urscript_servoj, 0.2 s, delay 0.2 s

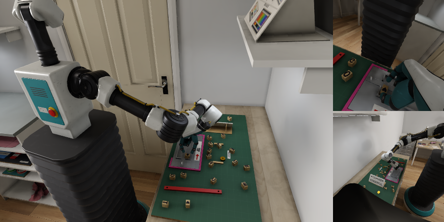R joints -12 67 88 103 -102 -95, 198 -479 68, -34 -1 -94, -16 99 5, 16, tips 15 25 124, 15 69 125, 7 44 74, -10 41 66, -21 39 60. Torso joints 459. Base. Camera -534 -747 789, 76 38 -52, 40 -91 -9
servoj([-0.2096, 1.1687, 1.5323, 1.8019, -1.7875, -1.6602])
rq_move(212)
set_thumb([0.015, 0.025, 0.124])
set_index([0.015, 0.069, 0.125])
set_middle([0.007, 0.044, 0.074])
set_ring([-0.010, 0.041, 0.066])
set_little([-0.021, 0.039, 0.060])
set_torso([0.459])
set_base([0.000, 0.000, 0.0000])

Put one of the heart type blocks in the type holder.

servoj([-0.1181, 1.0796, 1.4028, 1.7766, -1.8968, -1.7214])
rq_move(211)
set_thumb([0.015, 0.024, 0.124])
set_middle([0.007, 0.043, 0.073])
set_ring([-0.010, 0.040, 0.066])
set_base([0.000, 0.000, 0.0001])
